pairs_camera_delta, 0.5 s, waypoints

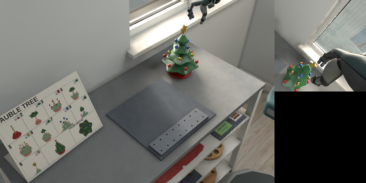R 289 -354 1577, -3 71 71, -69 -53 50, 45, tips 15 17 125, 24 77 126, 6 76 125. Camera 1195, 0 -73 -68

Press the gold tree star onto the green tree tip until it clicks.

done
